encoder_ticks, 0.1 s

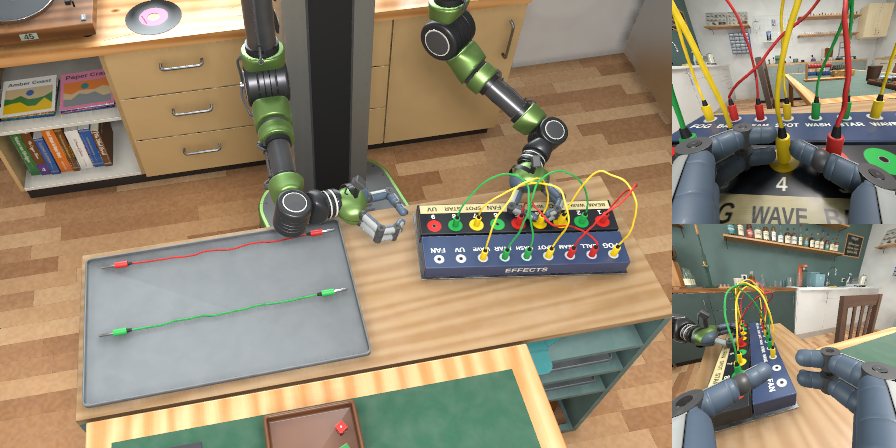R joints 12 -5 93 79 -104 -3, 503 -81 165, 62 77 -14, 79 -61 10, 23, tips 0 -21 130, 12 19 130, -12 19 131. L joints 27 -2 71 82 -82 -22, 567 241 62, 95 -31 -11, -32 -94 -15, 11, tips 0 14 127, 12 -15 130, -12 -14 130. Torso joints 635. Base. Camera 1188 -539 1269, -54 24 -81, 41 91 0
2190,1994,3110,2948,868,2010,23,0,-21,130,12,19,130,-12,19,131,2360,2031,2858,2978,1110,1800,11,0,14,127,12,-15,130,-12,-14,130,635,0,0,2048

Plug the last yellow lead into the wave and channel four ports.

2190,1993,3112,2948,867,2011,23,0,-21,130,12,20,131,-12,19,131,2363,2028,2862,2979,1106,1800,26,0,22,130,12,-20,131,-12,-21,131,636,0,0,2048
